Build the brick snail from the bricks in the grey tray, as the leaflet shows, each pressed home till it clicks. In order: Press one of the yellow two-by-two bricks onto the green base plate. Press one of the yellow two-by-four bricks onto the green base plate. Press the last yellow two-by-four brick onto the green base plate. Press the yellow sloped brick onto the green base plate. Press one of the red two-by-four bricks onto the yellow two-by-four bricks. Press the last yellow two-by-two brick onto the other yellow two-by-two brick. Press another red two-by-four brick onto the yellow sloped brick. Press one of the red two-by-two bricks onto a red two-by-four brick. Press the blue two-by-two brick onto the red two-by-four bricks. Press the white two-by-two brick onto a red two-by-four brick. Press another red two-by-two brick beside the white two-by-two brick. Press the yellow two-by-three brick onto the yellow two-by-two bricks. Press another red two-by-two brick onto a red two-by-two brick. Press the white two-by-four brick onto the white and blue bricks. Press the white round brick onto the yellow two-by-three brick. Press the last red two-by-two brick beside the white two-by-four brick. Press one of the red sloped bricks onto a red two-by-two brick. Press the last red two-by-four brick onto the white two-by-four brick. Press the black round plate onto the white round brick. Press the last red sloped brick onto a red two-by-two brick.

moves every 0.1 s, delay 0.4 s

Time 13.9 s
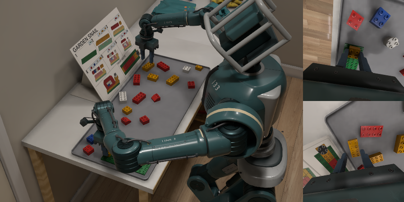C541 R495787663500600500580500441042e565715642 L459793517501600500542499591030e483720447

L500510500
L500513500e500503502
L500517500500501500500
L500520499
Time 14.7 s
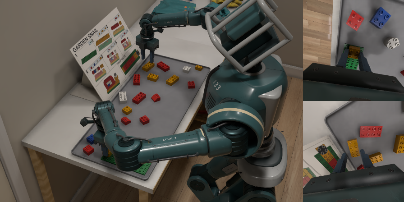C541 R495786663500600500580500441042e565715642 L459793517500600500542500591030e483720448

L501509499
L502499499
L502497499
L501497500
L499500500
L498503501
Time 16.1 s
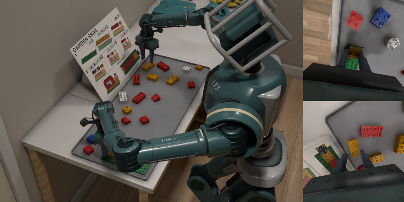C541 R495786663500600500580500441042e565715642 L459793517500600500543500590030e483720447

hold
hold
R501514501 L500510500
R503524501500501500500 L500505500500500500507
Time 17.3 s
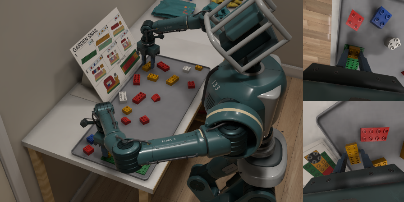C541 R496795663500600500580500440042e565718642 L459794517500600500543500590031e483721447

hold
hold
hold
R499487496500501500500 L500486497500500500505e499488496
R498474489500502500500 L500471492e499481491
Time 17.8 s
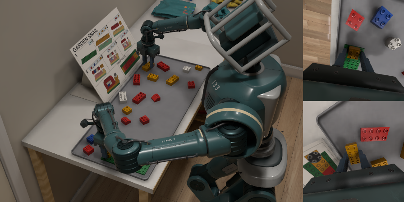C541 R496795663500600500580500440031e565718642 L459794517500600501543499591041e483721447

R495470471500507500500 L499459479
R492476452500512499500 L499456466
R489482440500515499500 L497459454
R489487438500516500500 L497467446
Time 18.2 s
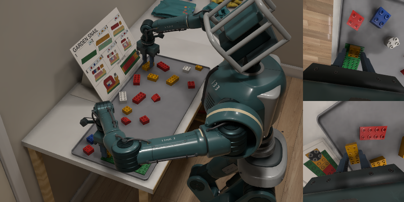C541 R496788660500600501578501438030e566716642 L459786514500600500543500590046e483716445

R489492437500516500500e486494496 L497474441
R489494437500516500500 L497480439
R489495438499516500500 L497487438e527494456
R489496438499516500500 L497493441500499499500e527496462
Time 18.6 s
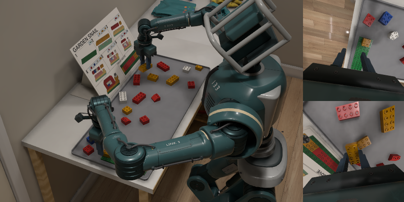C541 R491781635500600501563501422030e565714642 L457770494499600501543500590046e487709428

R489498437500516500500 L498501453
R489499436500517500500 L498508468499500499500
R488499437500517500500 L499507485
R488499437500516500500
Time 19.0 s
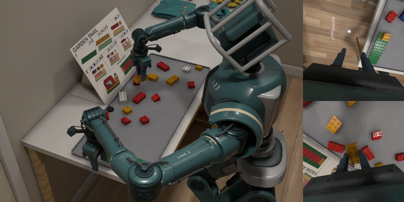C541 R486779608500600500544500410030e556712639 L455765469500600501542499591046e499706409

R489500437500516500500 L500500500
R489500436500516500500
R488501437500516500500e465501464
R488502437500516501500e465501458
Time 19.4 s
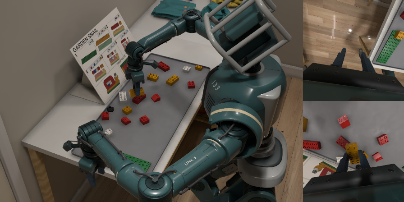C541 R482779581500600501521501402030e541714630 L455767463500600500542500591046e502708404

R489502437500516501500e468503455
R489503436500516501500e472504453
R489504437499516500500
R489505437499516500500
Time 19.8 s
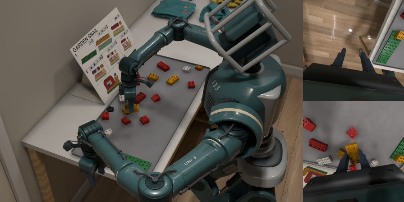C541 R477779558500600501501501400030e525714614 L455767463500600500542500591046e502707404

R489507438500516501500
R489508441500515501500
R492510453500512501500
R494511469500508501500
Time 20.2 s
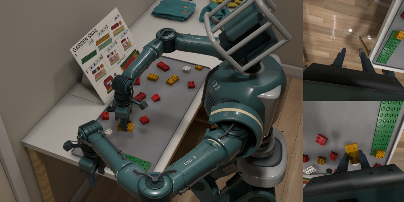C541 R473781531501600500477500403030e514717592 L455767463500600500542500591046e502707404

R496507485500504501500
hold
hold
hold
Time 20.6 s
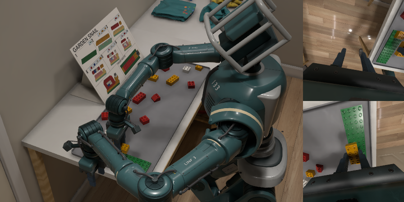C541 R469785510500600501460501408030e511720572 L455767463500600500542500591046e502707404

hold
R499511501499501500500
R498520502
R497519502500501500500
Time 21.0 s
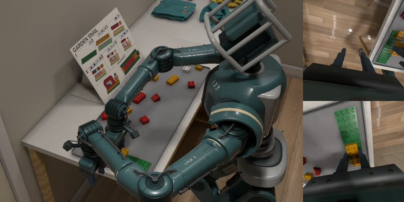C541 R469785509500600501459500409030e511720570 L455767463500600500542500591046e502707404

R496510501
R497505501
R498504501
R499504500
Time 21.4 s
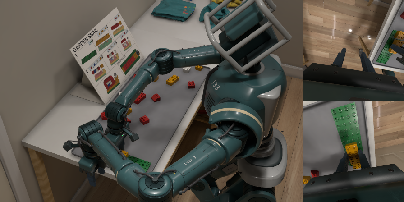C541 R468791510500600500458500409030e511723570 L455767463500600500542500591046e502707404

R500504500
R500505500
R500507500
R500510500
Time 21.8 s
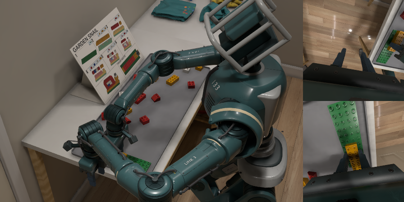C541 R467793510500600500458500409030e511724569 L455767463500600500542500591046e502707404

R500513500
R500517500
R500517500
R500518500
hold
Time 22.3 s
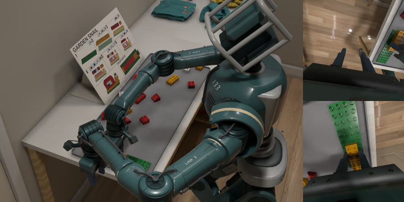C541 R467793510499600500458500409030e511724569 L455767463500600500542500591046e502707404

hold
R500511500
R500505500500500499507
R500503500
R500502500500500499511
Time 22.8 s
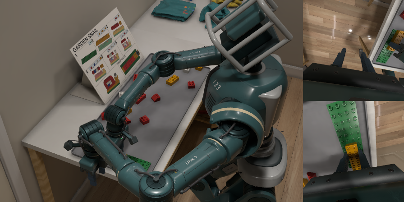C541 R467794510499600500458500409030e511725569 L455767463500600500542500591046e502707404

hold
hold
hold
R500497500500500500505
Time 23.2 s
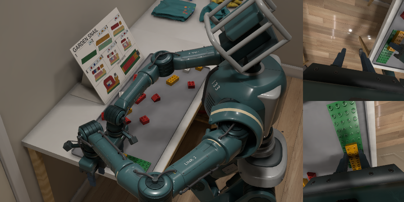C541 R467794510500600500458500409042e511725569 L455767463500600500542500591046e502708404

R501486503500499500500
R504474509500498500500
R512472525500493500500
R520476542500487500500
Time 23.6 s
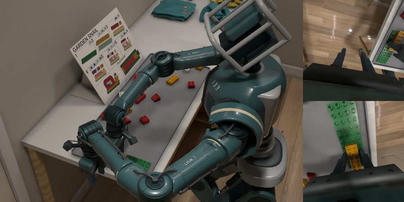C541 R467794510500600500458500409047e511725569 L455767463500600500542500591046e502707404

R524483553500484500500
R526489556500483499500
R527494557500483499500
R527496557500482499500
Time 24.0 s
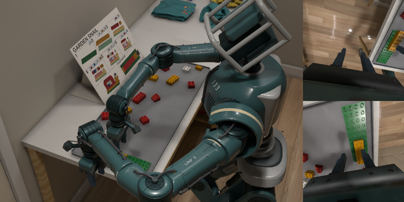C541 R472783520499600500468500405047e512718583 L455767463500600500542500591046e502707404

R527498557500482499500
R527499557500483499500
R527500557501483499500
R527501557501482499500
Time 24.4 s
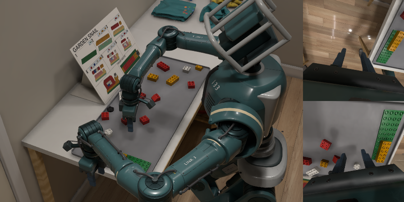C541 R484779547499600500495500400047e521715608 L455767463500600500542500591046e502707404

R527502558500482499500
R527503557500483499500e551494535
R527504556500483499500
R527503556500483499500
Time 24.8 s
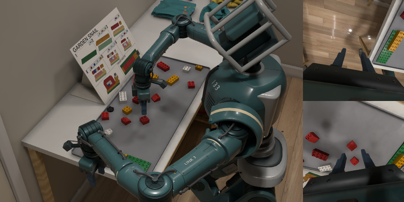C541 R496779571499600500521500402047e538714628 L455767463500600500542500591046e502707404

R527504557500483500500
R527506556500483500500
R527507556500483499500
R527507556500483499500
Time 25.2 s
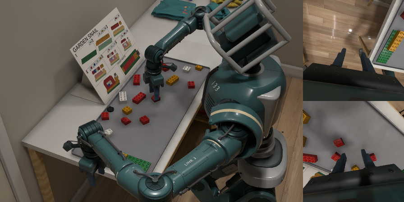C541 R506780592500600500542500409047e561713641 L455767463500600500542500591046e502708404

R526509555500483500500
R524511552500484500500
R519512540500487500500
R513512527500491500500
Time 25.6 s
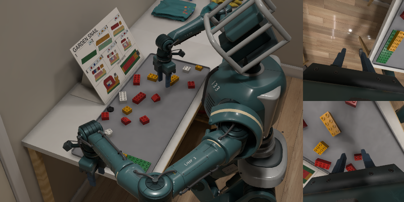C541 R517783616500600500563500422047e584713646 L455767463500600500542500591046e502708404

R506508513501495500500
R502503505
hold
hold
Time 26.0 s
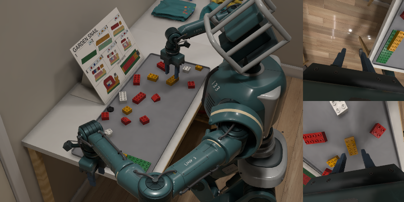C541 R526787633500600499576500435047e597713645 L455767463500600500542500591046e502708404

R499509498500501500500
R499518498
R500519499e494500501
R500513500e495498501
R500506500
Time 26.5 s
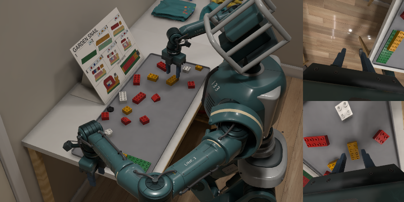C541 R526789634500600500577500436047e597713645 L455767463500600500542500591046e502708404

hold
hold
R500500500500500500473
hold
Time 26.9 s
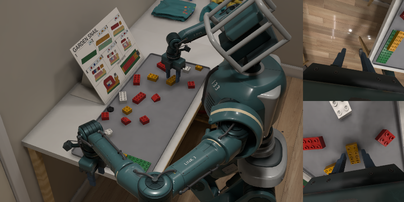C541 R526795634500600500577500436047e595713645 L455767463500600500542500591046e502707404

R500501500
hold
hold
hold
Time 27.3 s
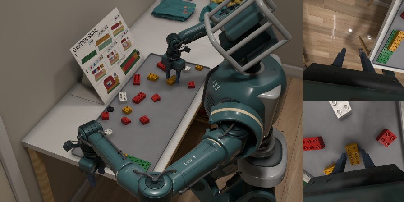C541 R526795634500600500577500436032e595713645 L455767463500600500542500591046e502707404

R497491492500503500500
R494482481500506500500
R488480465500510500500
R484483451500514499500
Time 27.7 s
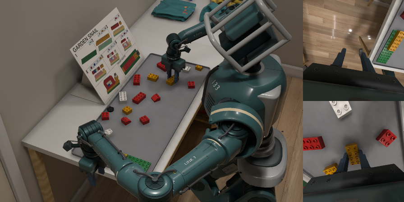C541 R526795634500600500577500436030e595713645 L455767463500600500542500591046e502707404

R481487444500516499500
R481489443500516500500e457500498
R482492443500516500500e452500494
R481493442500517500500e447499490
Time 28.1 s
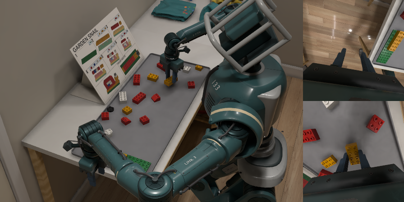C541 R522788620500600500567500426030e589713646 L455767463500600500542500591046e502707404

R481494441500517500500e446502486
R481494441500517501500e445504480
R481495442500517501500e445502475
R481497442500517500500
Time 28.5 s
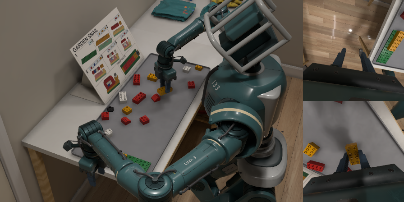C541 R513784596500600500547500412030e569713643 L455767463500600500542500591046e502708404

R480497442500517500500
R481497441500517501500
R481498442500517501500
R481499441500517501500
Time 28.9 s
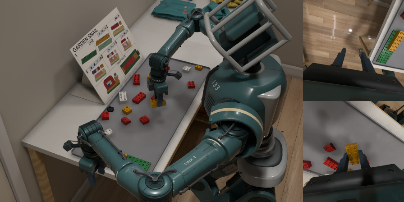C541 R504782567500600500521500402030e545715633 L455767463500600500542500591046e502708404

R481500441499517500500
R481500441499517500500
R481501442500517501500
R481502442500517501500
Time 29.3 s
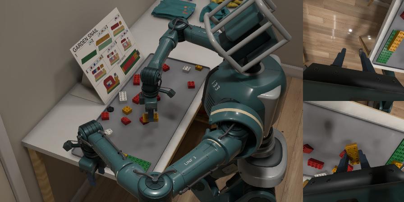C541 R497781546500600501500501400030e525717614 L455767463500600500542500591046e502708404

R481504442500516501500
R482507446500515501500
R486512460499512501500
R491515477499507501500
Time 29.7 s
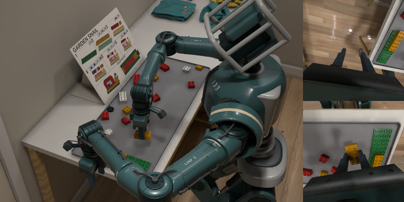C541 R489782521501600500475501403030e514720591 L455767463500600500542500591046e502708404

R495511491500503501500
R498504498500501501500
hold
hold
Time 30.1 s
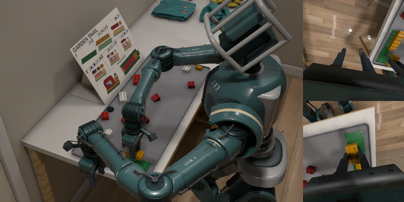C541 R484786503501600500459500409030e511723572 L455767463500600500542500591046e502708404

hold
hold
hold
hold
